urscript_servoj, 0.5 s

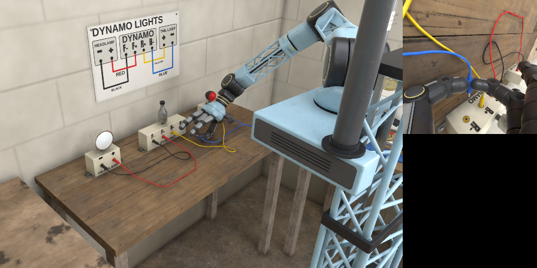R joints 52 87 47 91 -17 39 -115, 685 -16 887, -1 72 -70, -12 69 71, 3, tips 0 -15 157, 30 94 176, 0 11 160, -30 95 176. Torso joints 754. Base. Camera -369 865 1692, 66 -56 -50, -64 -77 3
servoj([0.9151, 1.5109, 0.8140, 1.5897, -0.3013, 0.6825, -2.0057])
rq_move(251)
set_thumb([0.000, -0.015, 0.157])
set_index([0.030, 0.094, 0.176])
set_middle([0.000, 0.011, 0.160])
set_ring([-0.030, 0.095, 0.176])
set_torso([0.754])
set_base([0.000, 0.000, 0.0000])

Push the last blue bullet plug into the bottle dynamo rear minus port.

servoj([0.8219, 1.5489, 0.8355, 1.4113, -0.2829, 0.7894, -1.9913])
rq_move(255)
set_thumb([0.000, 0.002, 0.146])
set_middle([0.000, -0.017, 0.140])
set_base([0.000, 0.000, 0.0003])
